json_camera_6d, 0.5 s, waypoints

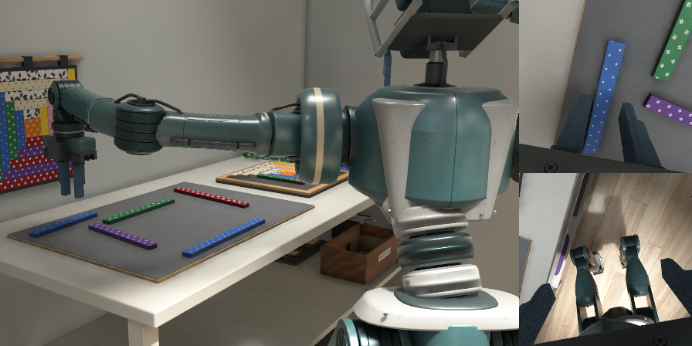R 360 -212 1421, -1 97 22, 100 1 2, 110. L -408 39 1319, -2 97 23, 87 13 -48, 30. Base. Camera 419, 1 -97 -22
{"right": {"position": [0.360, -0.212, 1.421], "rotation": [-0.022, -0.224, 0.974, 1.000, 0.007, 0.024], "gripper": 0.110}, "left": {"position": [-0.408, 0.039, 1.319], "rotation": [0.493, -0.195, 0.848, 0.870, 0.128, -0.476], "gripper": 0.030}, "base": [0.000, 0.000, 0.000]}

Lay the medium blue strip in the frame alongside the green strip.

{"right": {"position": [0.360, -0.212, 1.421], "rotation": [-0.022, -0.225, 0.974, 1.000, 0.007, 0.024], "gripper": 0.110}, "left": {"position": [-0.428, 0.042, 1.304], "rotation": [0.494, -0.191, 0.848, 0.869, 0.131, -0.477], "gripper": 0.030}, "base": [0.000, 0.000, 0.000]}
